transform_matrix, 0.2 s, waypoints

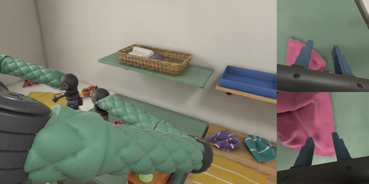R 627 9 876, 4 -4 -100, -80 -60 -1, 37. L 605 181 917, 4 -6 -100, 79 61 -1, 40. Base. Camera -31 -546 1558, 77 43 -46, 50 -87 3
right matrix: 0.600 -0.799 0.042 0.627 -0.798 -0.602 -0.038 0.009 0.056 -0.011 -0.998 0.876; gripper: 0.037
left matrix: -0.612 0.790 0.039 0.605 0.788 0.613 -0.063 0.181 -0.074 -0.008 -0.997 0.917; gripper: 0.040
base: 0.000 0.000 0.000

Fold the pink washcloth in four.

right matrix: 0.594 -0.804 0.032 0.647 -0.803 -0.595 -0.030 -0.012 0.043 -0.008 -0.999 0.878
left matrix: -0.591 0.806 0.036 0.599 0.804 0.592 -0.057 0.157 -0.067 -0.004 -0.998 0.909
